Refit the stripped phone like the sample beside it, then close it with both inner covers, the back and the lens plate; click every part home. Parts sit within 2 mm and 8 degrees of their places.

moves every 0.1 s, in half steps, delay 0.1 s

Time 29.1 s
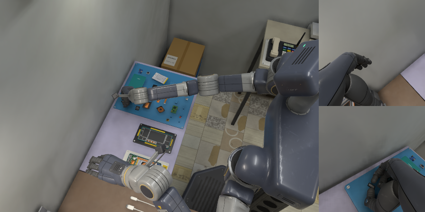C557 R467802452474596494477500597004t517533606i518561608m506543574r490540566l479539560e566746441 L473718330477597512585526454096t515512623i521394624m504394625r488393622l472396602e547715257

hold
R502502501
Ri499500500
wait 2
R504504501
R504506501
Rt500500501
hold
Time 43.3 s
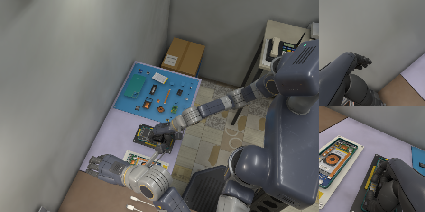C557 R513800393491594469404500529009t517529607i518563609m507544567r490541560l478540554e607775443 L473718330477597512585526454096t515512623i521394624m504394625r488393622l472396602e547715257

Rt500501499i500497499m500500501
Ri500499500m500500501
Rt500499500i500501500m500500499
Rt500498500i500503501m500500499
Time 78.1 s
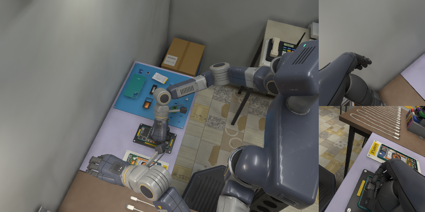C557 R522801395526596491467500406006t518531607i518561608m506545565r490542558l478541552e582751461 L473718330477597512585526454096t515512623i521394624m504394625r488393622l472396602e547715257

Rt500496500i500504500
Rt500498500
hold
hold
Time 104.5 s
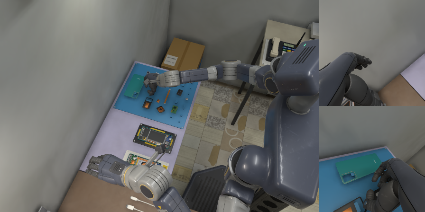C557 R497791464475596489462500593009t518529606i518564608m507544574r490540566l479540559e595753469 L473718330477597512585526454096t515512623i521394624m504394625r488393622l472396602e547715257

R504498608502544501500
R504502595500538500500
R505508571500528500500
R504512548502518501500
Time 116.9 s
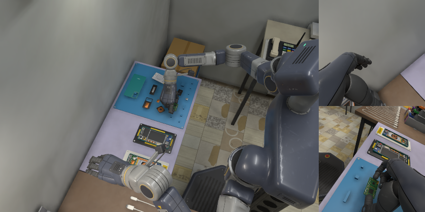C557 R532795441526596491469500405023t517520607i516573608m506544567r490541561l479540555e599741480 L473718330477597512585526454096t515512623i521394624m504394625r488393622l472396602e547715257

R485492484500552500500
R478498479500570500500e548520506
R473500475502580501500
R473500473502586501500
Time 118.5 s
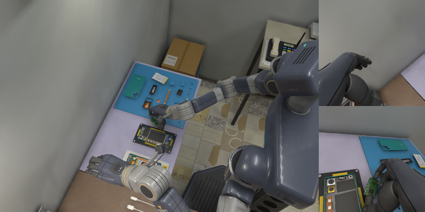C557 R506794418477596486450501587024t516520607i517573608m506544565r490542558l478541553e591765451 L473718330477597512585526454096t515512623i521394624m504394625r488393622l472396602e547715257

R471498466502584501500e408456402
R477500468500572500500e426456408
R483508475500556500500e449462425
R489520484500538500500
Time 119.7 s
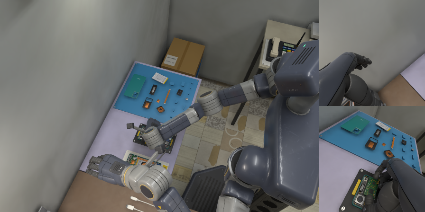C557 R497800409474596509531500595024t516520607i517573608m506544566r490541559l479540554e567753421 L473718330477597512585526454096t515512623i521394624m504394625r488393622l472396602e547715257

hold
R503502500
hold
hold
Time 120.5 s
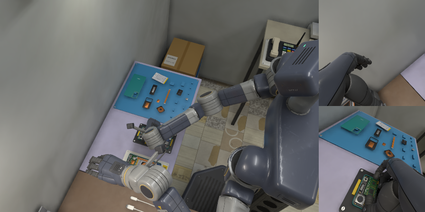C557 R497800409474596509531500595023t516520607i516573608m506543568r490541560l479540554e567753421 L473718330477597512585526454096t515512623i521394624m504394625r488393622l472396602e547715257

Rt499496500i499504500
hold
hold
Rt500499500i500502500
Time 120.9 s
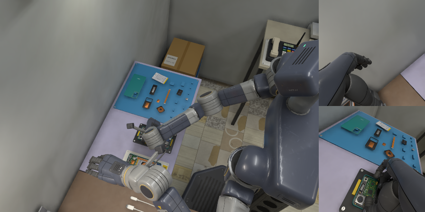C557 R497800409474596509531500595028t516516607i516576608m506543568r490541560l479540554e567753421 L473718330477597512585526454096t515512623i521394624m504394625r488393622l472396602e547715257

Ri500501500
hold
R502496501i500499500
R502490501
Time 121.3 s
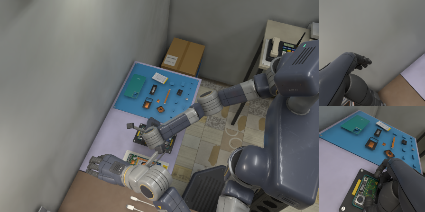C557 R497800409474596508531500595029t516516607i516578608m506543568r490541560l479540554e567753421 L473718330477597512585526454096t515512623i521394624m504394625r488393622l472396602e547715257

R504480508m500500501r500500501
R508470523t500501500m500500503r500500502l500500502
R511466543500502500500t500499501i500502501m500500505l500499503
R514468568500506500500r500500502l500498503
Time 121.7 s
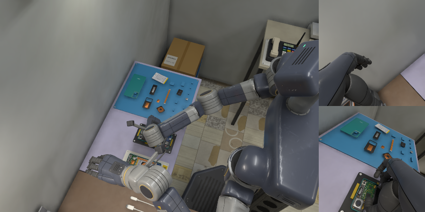C557 R498796411474596509531500595029t516516607i516577608m506543569r490541561l479540555e567753424 L473718330477597512585526454096t515512623i521394624m504394625r488393622l472396602e547715257

R520474590500508500500i500502500m500500503r500500502l500499503
R523486607500508500500m500500502r500500502e528512566
R524496615500508500500r500500502e533512567
R525500618500510500500e536512562
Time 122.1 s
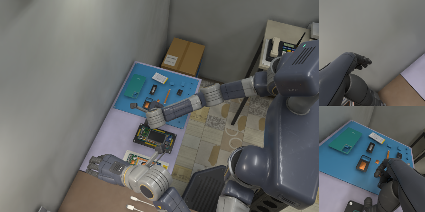C557 R501791427474596509535500594031t516515608i516579608m506543573r490541563l478539558e572756436 L473718330477597512585526454096t515512623i521394624m504394625r488393622l472396602e547715257

R525500618500510500500r500499501e537510555
R525498618502510501500r500499501e536506549
R526498616502510501500e535502546
R526500616500508500500r500500501e532498544
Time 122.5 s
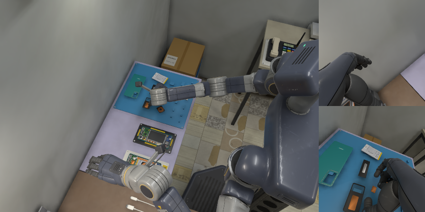C557 R506791456475596511542500591031t516514608i516579608m506543574r490541565l478539559e580758449 L473718330477597512585526454096t515512623i521394624m504394625r488393622l472396602e547715257

R524500612501508498500e527496540
R522498604502508501500e521494533
R518498586502508501500e517492525
R513502562
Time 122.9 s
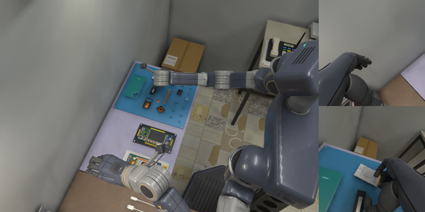C557 R511791481476596513548500588031t516514608i516579608m506543574r490540566l478539559e587758458 L473718330477597512585526454096t515512623i521394624m504394625r488393622l472396602e547715257

R510504537500502500500
R505500516500502500500
hold
hold
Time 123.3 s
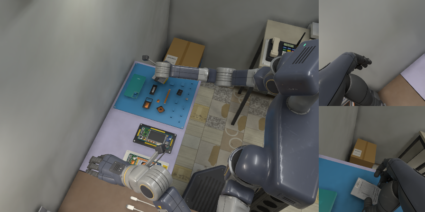C557 R513792491476596514550500586031t516514608i516579608m506543574r490540566l478539559e589757460 L473718330477597512585526454096t515512623i521394624m504394625r488393622l472396602e547715257

hold
R503500500
hold
R503500500
R504500498
R503500500
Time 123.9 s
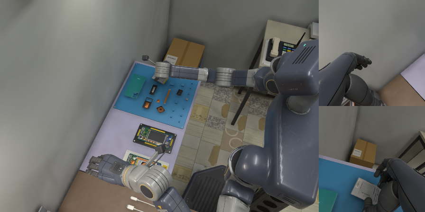C557 R513792490476596514550500586031t516514608i516579608m506543574r490540566l478539559e588757460 L473718330477597512585526454096t515512623i521394624m504394625r488393622l472396602e547715257

hold
hold
R504516501
R503532502
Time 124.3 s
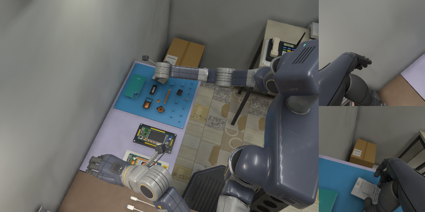C557 R513792490476596514550500586031t516514608i516579608m506543574r490540566l478539559e589757460 L473718330477597512585526454096t515512623i521394624m504394625r488393622l472396602e547715257

R503534502
R504528501
R504520501
R502510501
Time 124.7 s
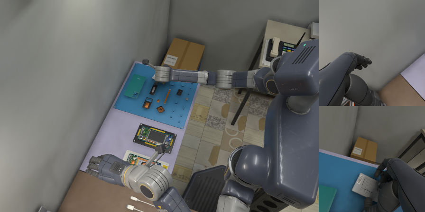C557 R513800491476596514550500586031t516514608i516579608m506543574r490540566l478539559e590759459 L473718330477597512585526454096t515512623i521394624m504394625r488393622l472396602e547715257

hold
R503500500
Rt500504498i500496499
Rt501505498i501495499
hold
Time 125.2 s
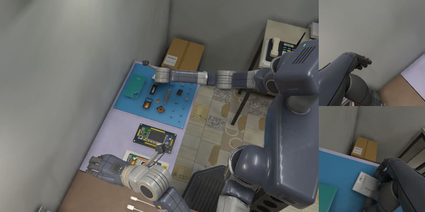C557 R513801490476596514550500586031t516515608i516579608m506543574r490540566l478539559e590759458 L473718330477597512585526454096t515512623i521394624m504394625r488393622l472396602e547715257

Ri500500501
Rt500502500i500498500m500500499r500500499
Rt500504500i500496499m500500497r500500497l501501498
R502498501
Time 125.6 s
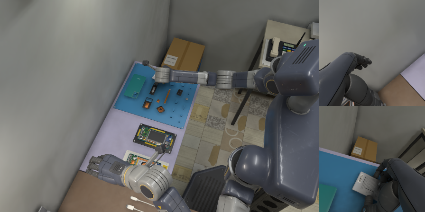C557 R513800490476596514550500586026t517518606i516576608m506543574r490540566l478539559e590759458 L473718330477597512585526454096t515512623i521394624m504394625r488393622l472396602e547715257

R502492501t500504499i501495499m500500497r500500497l501501497
R502486501m500500497r500500497
R503480502m500500497r500500497l500500498
R504476501m500500497r500500497l500500498
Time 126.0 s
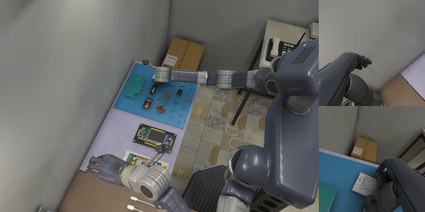C557 R513799491476596514550500586026t516518607i516576608m506543570r490541563l479540556e590759459 L473718330477597512585526454096t515512623i521394624m504394625r488393622l472396602e547715257

R503480500
R503488500m500500497r500501498l500501498
R503494500
hold
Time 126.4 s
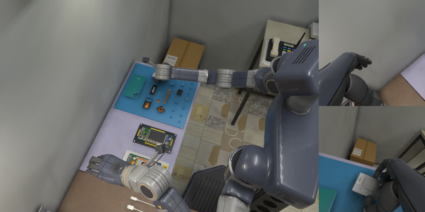C557 R513795491476596514550500586026t516518607i517576608m506543567r490541559l479540554e589758459 L473718330477597512585526454096t515512623i521394624m504394625r488393622l472396602e547715257

Rm500501499r499501499l500501499
hold
R501498498500498500500
R501496488500486500500
R502494474499470502500e528514509
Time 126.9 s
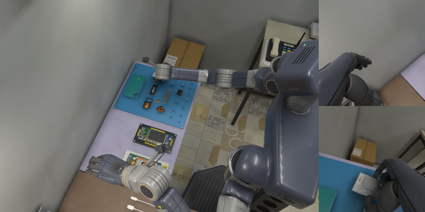C557 R513795490476596514550500587026t516518607i517576608m506544564r490542558l478542552e589758459 L473718330477597512585526454096t515512623i521394624m504394625r488393622l472396602e547715257

R504494458499450502500e548522509
R505498444499434502500e562530504
R502500434499424502500e567530500
R500500430498418503500e568526498
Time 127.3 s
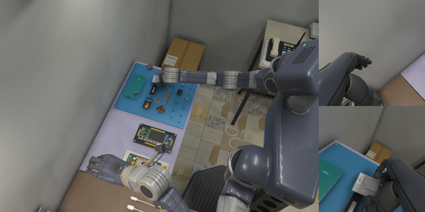C557 R513794481473596504516501599026t516518607i517576608m506544564r490542558l478542552e599763460 L473718330477597512585526454096t515512623i521394624m504394625r488393622l472396602e547715257

R498498429498416503500e563520499
R499498427497414500500e553512502
R499500427497414500500e540502510
R496500428497416500500e528492519
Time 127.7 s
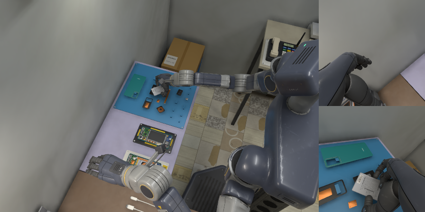C557 R513794464475596485453502588026t516518607i517576608m506544564r490542558l478542552e613768460 L473718330477597512585526454096t515512623i521394624m504394625r488393622l472396602e547715257

R496498428497416500500e513482527
R496498428497414500500e498472536
R496500428497414498500e481464538
R498500426497416498500e464460535
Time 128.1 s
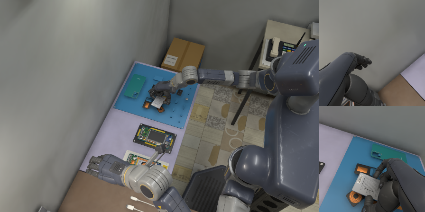C557 R512794447490595472409503542026t516518607i517576608m506544564r490542558l478542552e617764466 L473718330477597512585526454096t515512623i521394624m504394625r488393622l472396602e547715257

R496500425497416498500
R494498424498416499500
R496496422498414499500
R496498422500414497500
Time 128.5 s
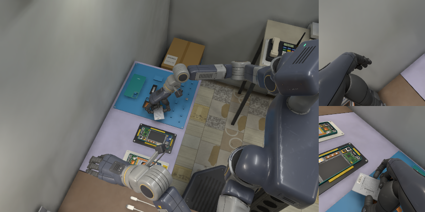C557 R512794430511595471402505478026t516518607i517576608m506544564r490542558l478542552e606756472 L473718330477597512585526454096t515512623i521394624m504394625r488393622l472396602e547715257

R496498422500416497500
R497498420498416499500
R498498429498426499500e406462452
R500500443500440500500e420464453
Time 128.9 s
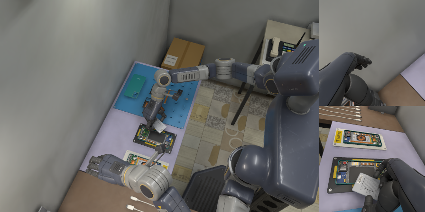C557 R511794415527594482430507429026t516518607i517576608m506544564r490542558l478542552e585748466 L473718330477597512585526454096t515512623i521394624m504394625r488393622l472396602e547715257

R501510461500456500500
R502520477500474500500
R503520490500488500500
R503516500
